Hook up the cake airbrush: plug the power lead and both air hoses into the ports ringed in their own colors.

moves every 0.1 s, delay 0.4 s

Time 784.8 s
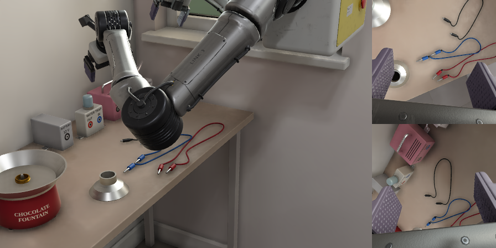C525 R477606703461590520589531534094e563609704 L442613589480579558583482553094e480607491

hold
B500500502
B501500508
B502500517
B503500527
B503500535
B504500543
B505499550
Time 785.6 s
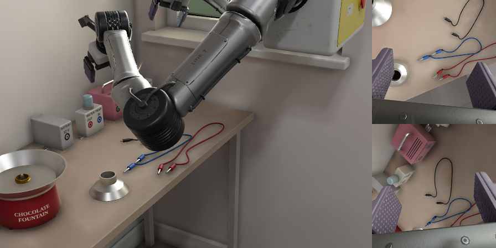C525 R475606702461590520588531535094e562609704 L442613587479579558582482554094e480607491

B506499558
B506499564
B507499569
B507499574
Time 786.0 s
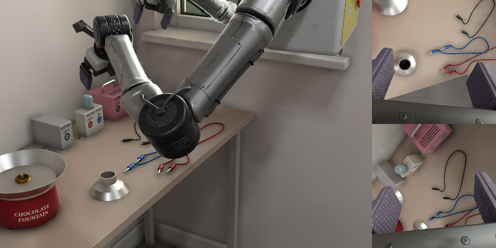C525 R461606691459590515584531544094e549609702 L441613572473579555576482563094e488607482

B507498578
B507497581
B507497583
B506497584
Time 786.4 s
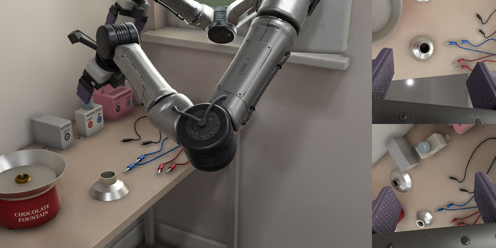C525 R440606668457590507574531560094e525609696 L443613548463579549562482576094e506607469

B506496585
B506496585
B505496583
B504496580
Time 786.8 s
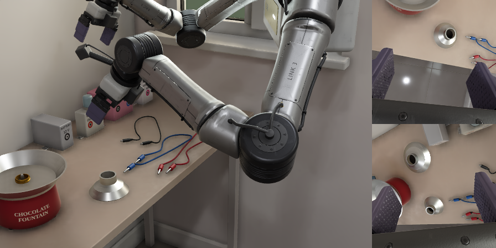C525 R421606635456590497558531576094e498609683 L453613519452579539542482589094e533607457

B504497576
B503497572
B502497567
B502497561
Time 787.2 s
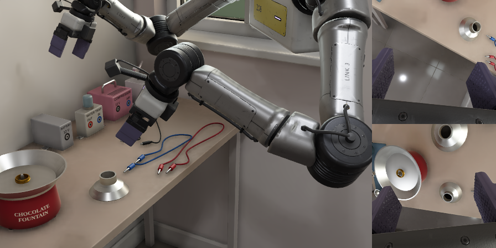C525 R412606597458590486537531587094e474609663 L471613493444579526519482596094e563607453

B502498555
B501498548
B500498540
B501499532
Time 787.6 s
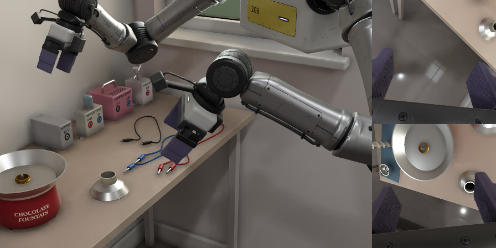C525 R412606565462590478518531593094e458609641 L491613476440579514499482598094e591607456

B501499524
B500499515
hold
hold
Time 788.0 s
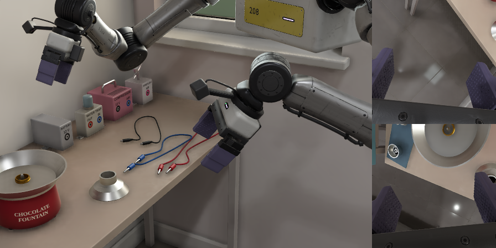C525 R416606545465590473506531595094e451609625 L507613467439579505486482597094e609607461

hold
hold
hold
R496501503499498502500
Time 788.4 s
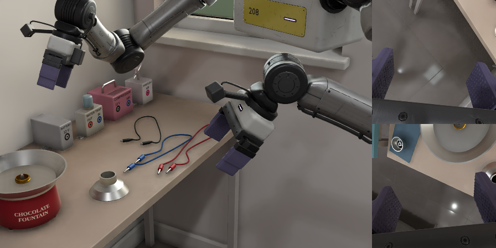C525 R417606540466590471502531595094e449609620 L511613465439579503482482597094e615607463

R492502507497495505500e495496521
R487504512495490509500e494493537
R483505516494484514500
R483507522493478518500
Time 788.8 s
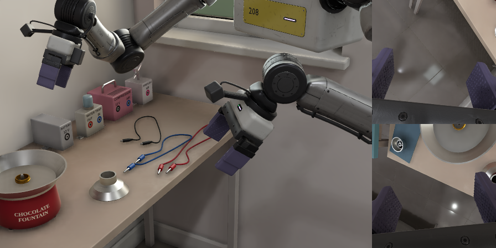C525 R417606540466590471502531595094e449609620 L511613465439579503482482597094e615607463

R487510528494475519500
R493513536496473519500
R500516541498473518500
R510519546499473516500e522483572
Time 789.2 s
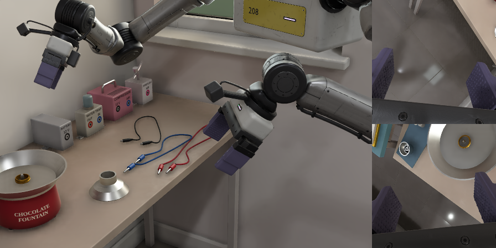C525 R411608545459581458479537591094e447607633 L510613465439579503482482597094e615607463

R517521551500474514500e523471573
R523523556500477510500e522453572
R525522559501480506487e518434566
R527521559500485503500e512420552
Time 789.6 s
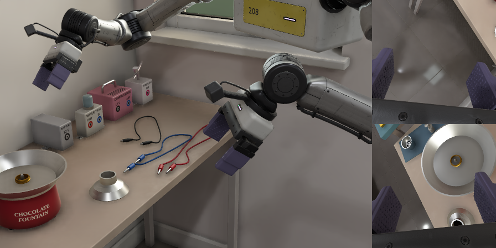C525 R408614561460567438438530572094e452605661 L510613465439579503482482597094e615607463

R526519555499489501475e503412533
R518513538499494500500
R508507519
R504504508
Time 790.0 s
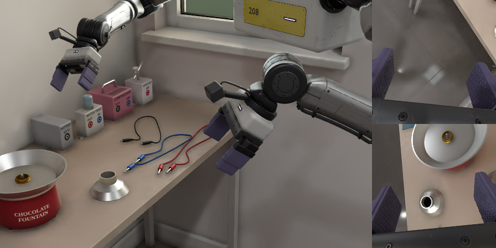C525 R418623585473563427415520549094e460586690 L511613465439579503482482597094e615607463

R503503507499501500500
R502503508
R503503508
R503502508500501499500
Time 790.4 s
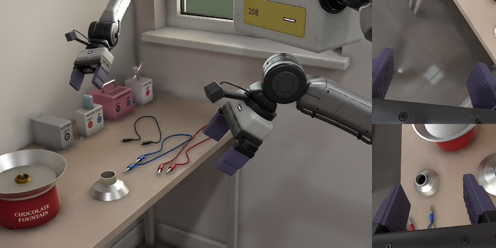C525 R424628598478561424411520542069e460559699 L510613465439579503482482597094e615607463

R503502508499501500500
R503503508499501500500
R503503508
R503502508e507501506 Le500499500
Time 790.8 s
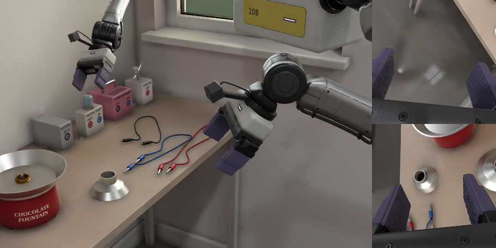C525 R425629602477561424412520543069e460554699 L511613465439579503482482597094e615607463

R503502508499501500500e508502506 Le500499500
R504503508499501500500e508504507 Le500499500
R504504509499501500500e508502505
R504504509e508502506 Le500500500
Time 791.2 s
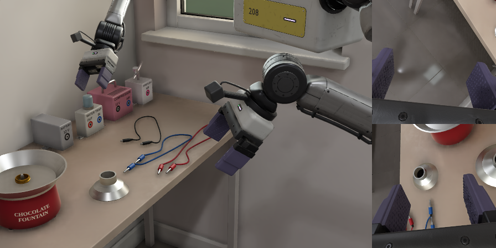C525 R426630605477560424412521543069e461552700 L511613465439579503482482597094e615607463

R503504508500501500500e507503506 Le501500500
R502502505e504501504
Re502500501
R501501501500500499500
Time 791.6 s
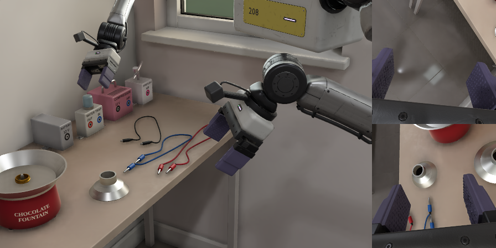C525 R427631608476559423413522544069e464553702 L511613465439579503482482597094e615607463

R500500500
hold
hold
hold
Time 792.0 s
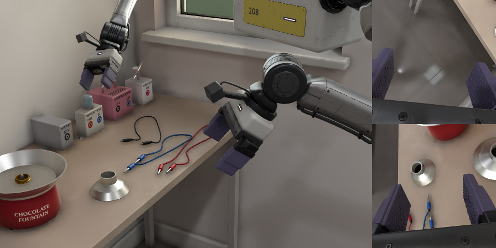C525 R428632610476559423413522544069e466553704 L511613465439579503482482597094e615607463

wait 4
Re497497498 Le500500500
hold
R500500500
Re498497498 Le500500500
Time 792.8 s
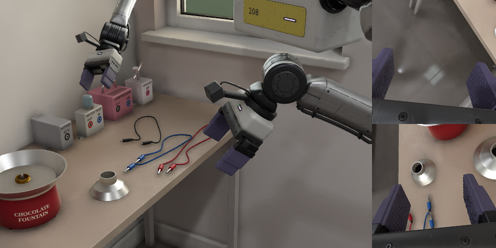C525 R428632610476559423413522544069e465553703 L511613465439579503482482597094e615607463

hold
hold
Re497496497
Re496495497
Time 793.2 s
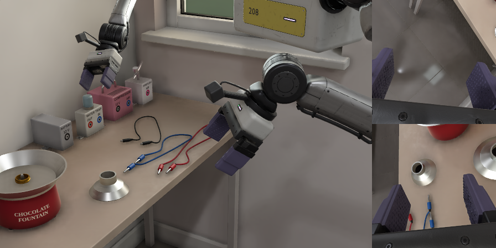C525 R428632610476559423413522544069e465552703 L511613465439579503482482597094e615607463

Re496495497
R500500500500500500489e496495497
R502506510499504501500e497491497 Le499500500
R503514524497510501500
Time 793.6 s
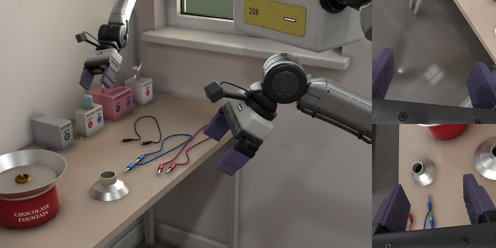C525 R428632610476559423413522544069e464551702 L511613465439579503482482597094e615607463

R503519536497514502500
R503525539497518503492
R503535542498524505500
R506548544501530505500
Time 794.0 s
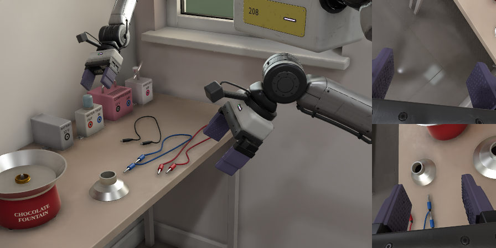C525 R428633612474558423414523546061e464550702 L510613465439579503482482597094e615607463

R512556542506531505500
R519557533509529503500
R525553522510524502500
R526546513510519500500
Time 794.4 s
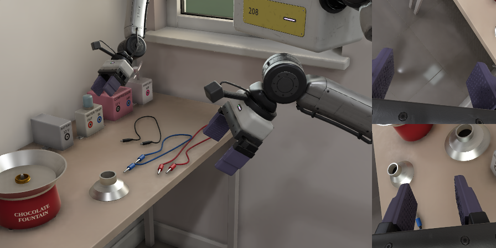C525 R429646630448553433431521570050e464550702 L510613465439579503482482597094e615607463

R524537506508514499500
R518525502506509499500
R513516500505506499500
R507509499
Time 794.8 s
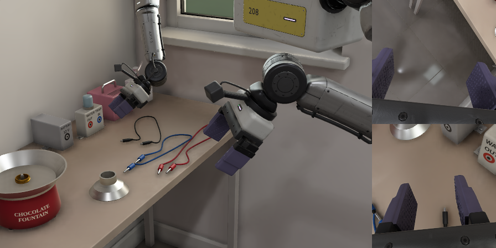C525 R437669643426557465462508592050e463569700 L511613465439579503482482597094e615607463

hold
hold
hold
R500500500
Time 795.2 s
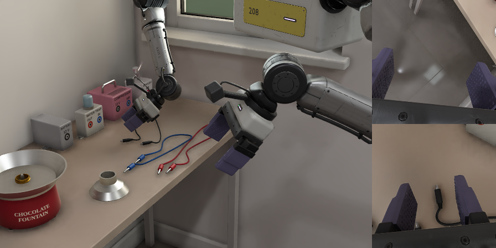C525 R445679644423560479474500597050e465582697 L511613465439579503482482597094e615607463

R500501500500500500470
R499506500500499501500
R498513500500497502500
R498517500500496502500
R498516500499497501500
